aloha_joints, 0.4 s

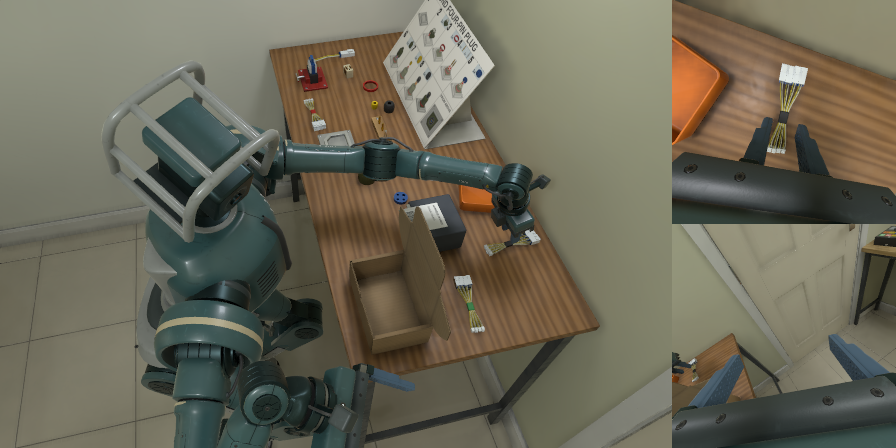R joints 5 82 53 138 -99 93 52, 362 -369 1120, 87 -6 -49, -14 -98 -13, 110. L joints 81 9 -56 41 -131 93 43, 679 170 861, 24 8 -97, 33 -94 0, 31. Torso joints 263. Base. Camera 278 -570 1867, -2 60 -80, 100 3 0
[1.419, 0.166, -0.983, 0.719, -2.281, 1.622, 0.758, 0.28, 0.080, 1.434, 0.917, 2.400, -1.721, 1.619, 0.903, 1.00, 0.263, 0.000, 0.000, 0.000]

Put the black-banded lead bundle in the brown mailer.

[1.386, 0.128, -1.006, 0.613, -2.296, 1.520, 0.729, 0.28, 0.080, 1.435, 0.917, 2.400, -1.721, 1.619, 0.903, 1.00, 0.263, 0.000, 0.000, 0.000]
